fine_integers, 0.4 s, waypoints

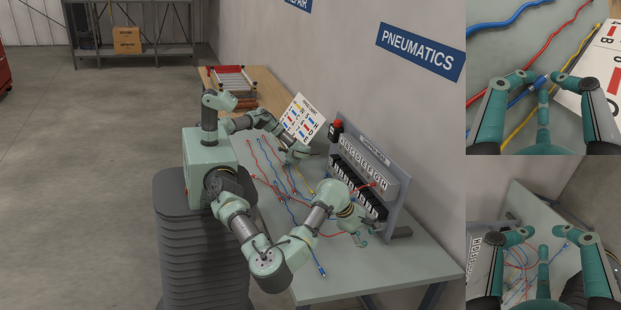R 450 -431 328, 61 0 -79, -79 0 -61, 32, tips 0 -24 146, 21 12 147, -20 12 147. L 561 485 25, 1 73 -69, 1 69 73, 26, tips 0 21 147, 18 -11 146, -18 -10 147. Base. Camera -152 -1137 1112, 20 83 -52, 98 -21 4
45030,-43121,32802,-18411,18396,-6279,3176,0,-2391,14645,2084,1221,14678,-2047,1170,14663,56097,48463,2510,222,28831,12413,2626,0,2109,14661,1839,-1050,14641,-1837,-1042,14652,0,0,0

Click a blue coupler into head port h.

45040,-43202,32771,-18348,18334,-6366,3129,0,-2427,14711,2058,1201,14667,-2029,1088,14684,56123,48442,1496,348,28803,12422,1989,0,1875,14665,1640,-892,14680,-1669,-893,14690,8,-11,4
